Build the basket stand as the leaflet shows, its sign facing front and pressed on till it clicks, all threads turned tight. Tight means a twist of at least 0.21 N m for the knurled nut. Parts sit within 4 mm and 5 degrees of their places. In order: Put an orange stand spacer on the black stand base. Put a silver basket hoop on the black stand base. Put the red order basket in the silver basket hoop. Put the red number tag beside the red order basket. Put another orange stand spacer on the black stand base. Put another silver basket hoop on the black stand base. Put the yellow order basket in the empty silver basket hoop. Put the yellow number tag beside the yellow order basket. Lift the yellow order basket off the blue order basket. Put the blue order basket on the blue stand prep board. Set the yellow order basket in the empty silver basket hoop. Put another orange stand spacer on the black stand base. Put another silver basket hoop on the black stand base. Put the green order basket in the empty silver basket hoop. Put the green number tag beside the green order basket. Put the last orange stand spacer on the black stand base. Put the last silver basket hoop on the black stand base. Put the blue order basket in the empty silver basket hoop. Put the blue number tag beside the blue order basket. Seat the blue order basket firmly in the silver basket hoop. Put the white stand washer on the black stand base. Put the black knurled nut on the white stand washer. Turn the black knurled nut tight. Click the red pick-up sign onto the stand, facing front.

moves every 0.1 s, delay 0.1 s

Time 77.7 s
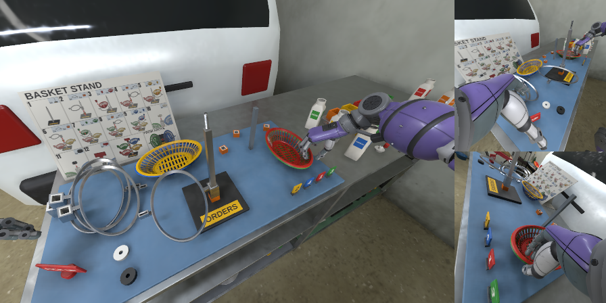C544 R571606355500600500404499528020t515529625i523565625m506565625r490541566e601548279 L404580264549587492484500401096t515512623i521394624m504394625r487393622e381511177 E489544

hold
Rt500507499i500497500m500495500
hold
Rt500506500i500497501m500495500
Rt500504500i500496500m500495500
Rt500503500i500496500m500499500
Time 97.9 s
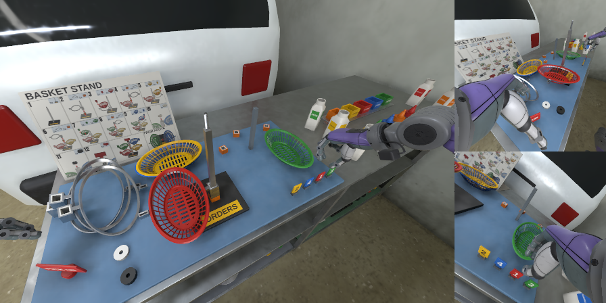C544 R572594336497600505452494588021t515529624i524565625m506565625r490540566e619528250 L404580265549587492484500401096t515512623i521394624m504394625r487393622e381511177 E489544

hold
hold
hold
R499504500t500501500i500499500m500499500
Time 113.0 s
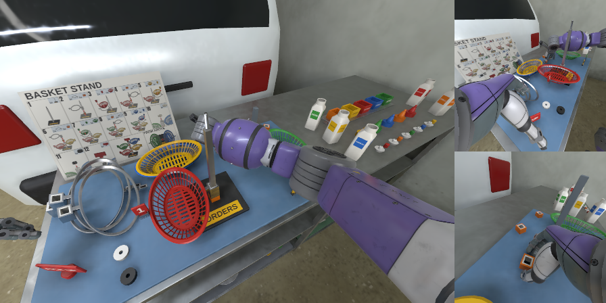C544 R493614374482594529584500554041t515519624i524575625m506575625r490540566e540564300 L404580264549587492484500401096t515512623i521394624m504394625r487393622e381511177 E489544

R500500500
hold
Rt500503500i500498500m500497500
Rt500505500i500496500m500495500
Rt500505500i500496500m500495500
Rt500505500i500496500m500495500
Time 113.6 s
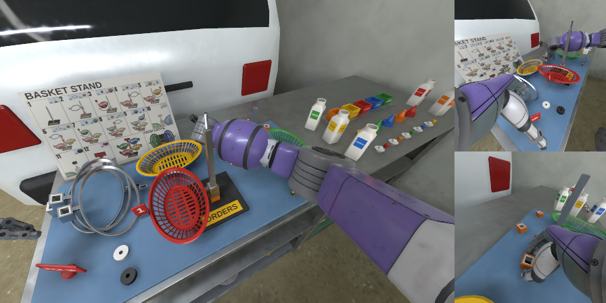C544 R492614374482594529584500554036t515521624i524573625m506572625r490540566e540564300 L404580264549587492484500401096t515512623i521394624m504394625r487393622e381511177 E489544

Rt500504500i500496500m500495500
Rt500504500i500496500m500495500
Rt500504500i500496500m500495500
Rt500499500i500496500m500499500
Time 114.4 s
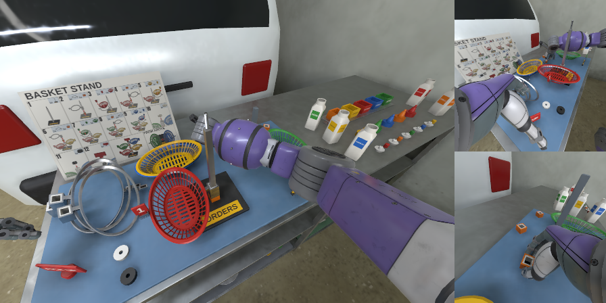C544 R492614374482594529584500554025t515525625i524565625m506566626r490540566e540564300 L404580264549587492484500401096t515512623i521394624m504394625r487393622e381511177 E489544

R500499500t502522493i499492497m499490496
R500496500i499490497m499489495r500500497
R500490500r500500497
R500484500
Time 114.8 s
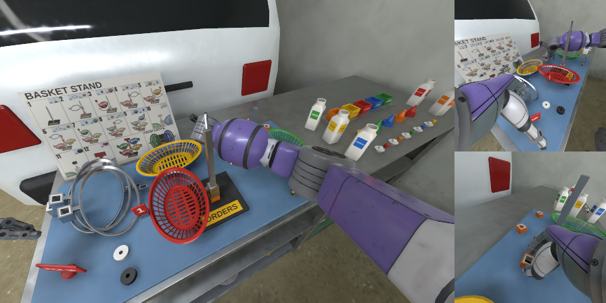C544 R492614374482594529584500554022t515529624i524566625m506565626r490540563e540563300 L404580264549587492484500401096t515512623i521394624m504394625r487393622e381511177 E489544

R500479500t501520494m500489496r500500497
R500482500
R500487500
R500494500r500501497
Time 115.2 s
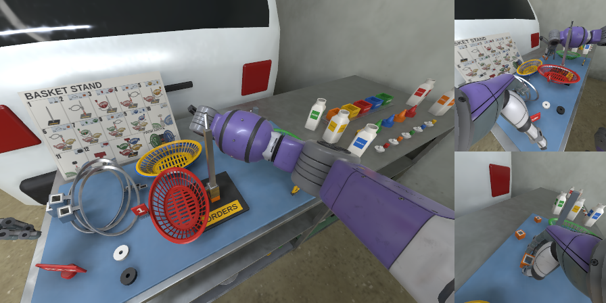C544 R492607374482594529584500554022t515528624i524565625m506565625r490541560e541561302 L404580264549587492484500401096t515512623i521394624m504394625r487393622e381511177 E489544

hold
hold
R501491497499497501500r500501499
R503481494498493503500e520493503
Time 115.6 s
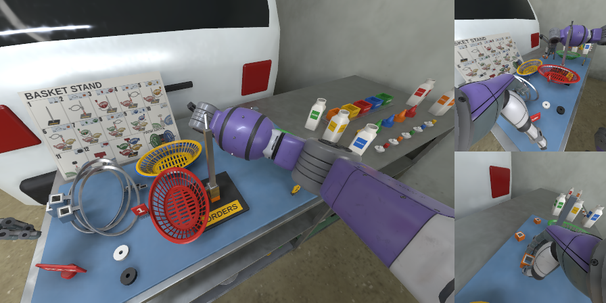C544 R492604373482594529584500554022t515528624i524565625m507565625r490542556e541560302 L404580264549587492484500401096t515512623i521394624m504394625r487393622e381511177 E489544

R505470491498488504500e530489503
R505463488497484505500e533488502
R505459486497483505500e532487501
R505459485497483505500e529486500
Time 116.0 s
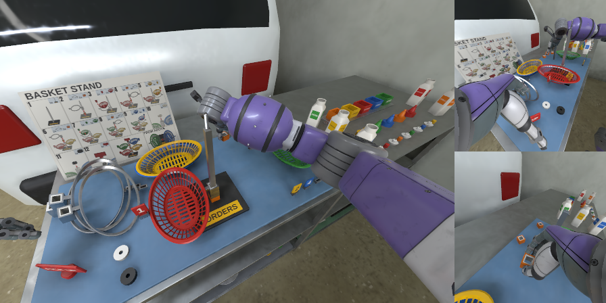C544 R494592369472593522574506567022t515528624i524565625m507565625r490542556e552556303 L404580264549587492484500401096t515512623i521394624m504394625r487393622e381511177 E489544

R503457483498482504500e527485499
R501459482498482503500e521485499
R499459480499483502500e517484500
R498458478501483501500
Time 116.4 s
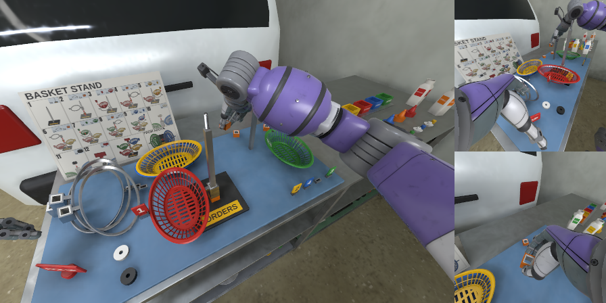C544 R495574361462592511553512584022t515528624i524565625m507565625r490542556e564550303 L404580264549587492484500401096t515512623i521394624m504394625r487393622e381511177 E489544

R497458476502482500500
R495457475503482500500
R494459474503482499500
R493460473504482498500
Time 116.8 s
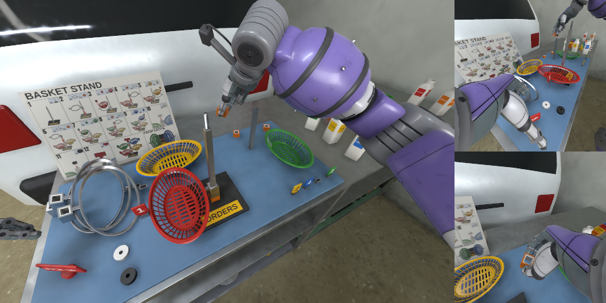C544 R493556351460592503529509595022t515528624i524565625m507565625r490542556e569543303 L404580264549587492484500401096t515512623i521394624m504394625r487393622e381511177 E489544

R493463473504482498500e504481501
R493467474503482499500
R494473475503483499500
R494478476503482499500
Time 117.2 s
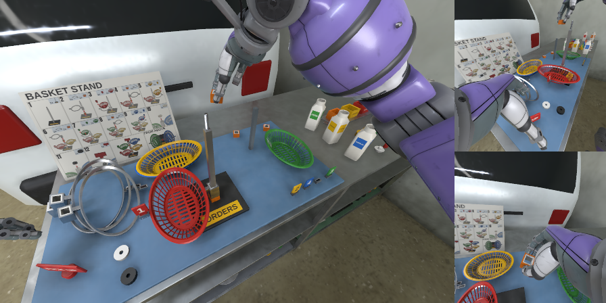C544 R490540339462593498502503600022t515528624i524565625m507565625r490542556e570536303 L404580265549587492484500401096t515512623i521394624m504394625r487393622e381511177 E489544

R494483476502482499500
R495488477501482499500
R495493478500482500500
R495498480500482500500
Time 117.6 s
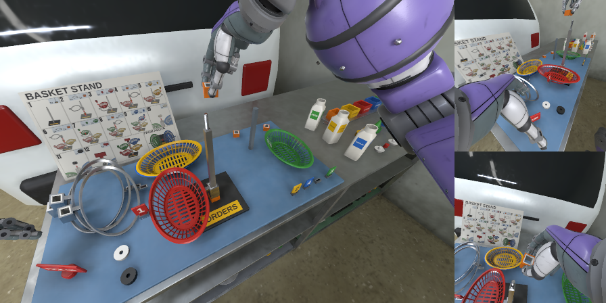C544 R488532328465594492475499597022t515528624i524565625m507565625r490542556e571533303 L404580265549587492484500401096t515512623i521394624m504394625r487393622e381511177 E489544

R496505483500485500500
R497510487500488499500
R498507493
R499503497500498500500
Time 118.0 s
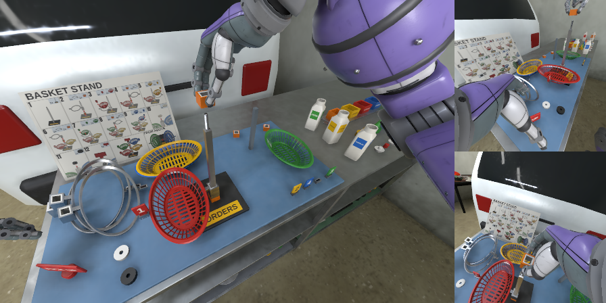C544 R486534320469594485454499589022t515528624i524565625m507565625r490542556e572536303 L404580265549587492484500401096t515512623i521394624m504394625r487393622e381511177 E489544

hold
hold
R500505501501501500500
R500511501501502499500
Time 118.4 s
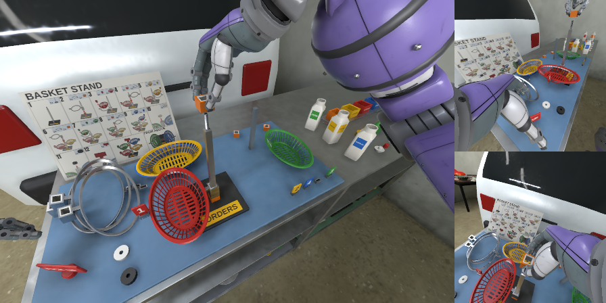C544 R486534319469594485452499588022t515528624i524565625m507565625r490542556e572537303 L404580265549587492484500401096t515512623i521394624m504394625r487393622e381511177 E489544

R500517500
R500522500501500500500
R501522500
R501519500
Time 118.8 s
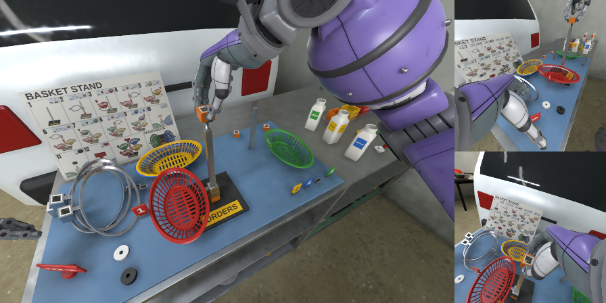C544 R486541319470594486454498589022t515528624i524565625m507565625r490542556e574541301 L404580264549587492484500401096t515512623i521394624m504394625r487393622e381511177 E489544

R500518500
R499520500e508508495
R500527500e508512493
R500535500e508519491
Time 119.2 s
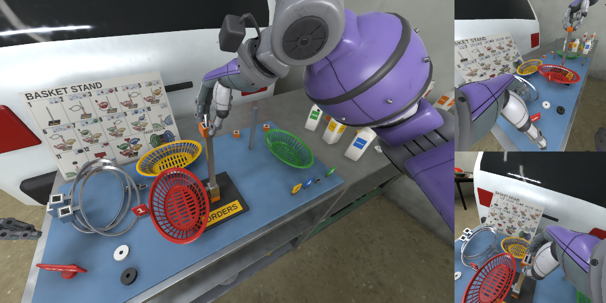C544 R486550319469594487454497589022t515528624i524565625m507565625r490542556e577545299 L404580264549587492484500401096t515512623i521394624m504394625r487393622e381511177 E489544

R500541501
R500543500
R500544500
R500545501500501500500
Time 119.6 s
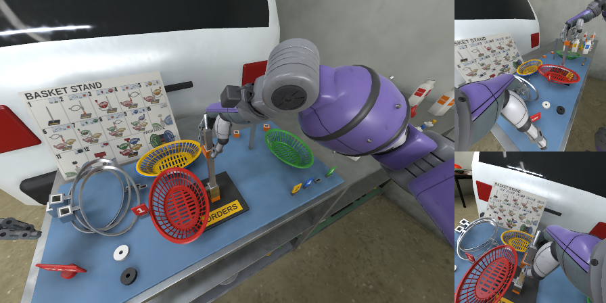C544 R486566319469594487453498588022t515528624i524565625m507565625r490542556e580554295 L404580264549587492484500401096t515512623i521394624m504394625r487393622e381511177 E489544

R500545500
R500541500
R500536500
R500529500e504509492
